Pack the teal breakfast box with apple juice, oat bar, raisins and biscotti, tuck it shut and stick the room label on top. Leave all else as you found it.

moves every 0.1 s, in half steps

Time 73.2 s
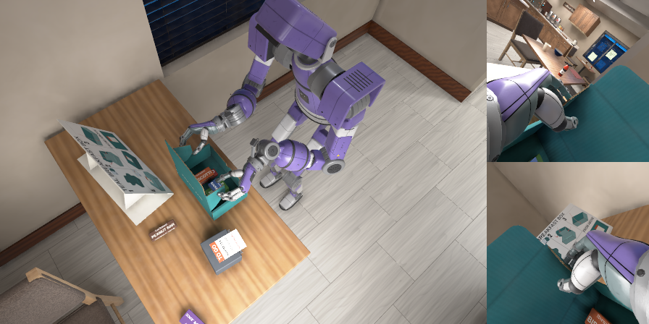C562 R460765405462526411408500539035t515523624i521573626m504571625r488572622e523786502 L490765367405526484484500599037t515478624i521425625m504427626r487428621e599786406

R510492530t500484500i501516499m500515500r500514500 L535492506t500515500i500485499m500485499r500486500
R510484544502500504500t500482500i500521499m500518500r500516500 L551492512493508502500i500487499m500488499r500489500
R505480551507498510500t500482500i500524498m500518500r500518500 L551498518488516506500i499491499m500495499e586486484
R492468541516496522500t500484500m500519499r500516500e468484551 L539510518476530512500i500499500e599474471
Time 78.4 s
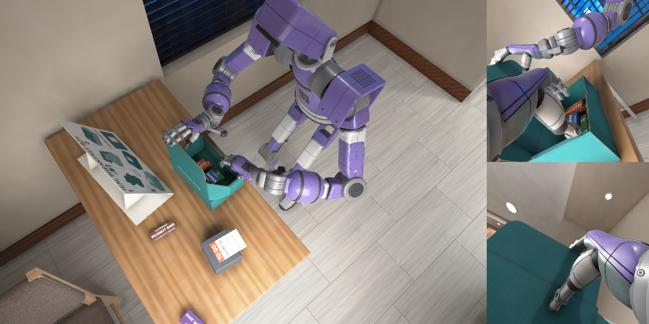C562 R453744394440519422488402485096t515488623i521606624m504607626r488607622e491771509 L501785395456587520565547441064t515492625i521414626m504413626r487413621e607770372

R516514512472500521500
R517516510477500518500i499499500
R519520514492498507500
R520518517509498494500 Lt500504499
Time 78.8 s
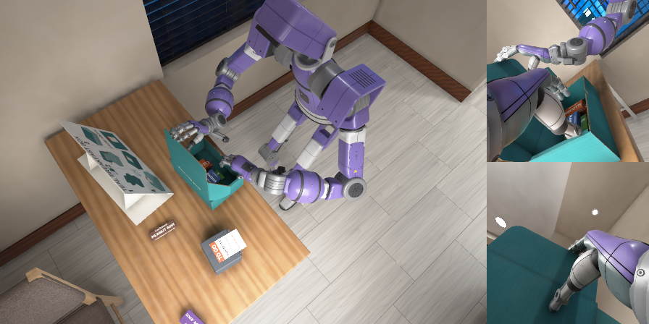C562 R456746397440505421497400496096t515488623i521607624m504608625r488608622e494773510 L501784395456587520565547441064t515492625i521414626m504413626r487413621e607770372

R522524521517500487500m500499500 Lt500504499
R522530521519500484500i500497501
R521540523524500481500m500495500r500496501
R521550523528500479500i500492503m500492501
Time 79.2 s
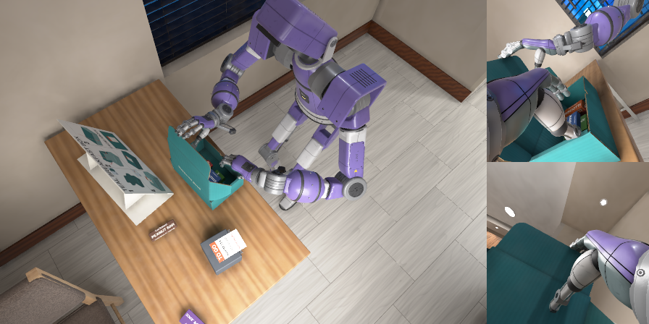C562 R461749403440520422488402484096t515488623i521614620m504615623r488615619e499775517 L501785395456587520565547441065t514493624i521414626m504413626r487413621e607770372

R521560523531500475500i500488505m500488502r500490503
R517562520532500474500i500486505m500487503r500488503 Lt502504500
R512550521529500477500i500490503m500492501
R508548523528500479500m500494501r499500500
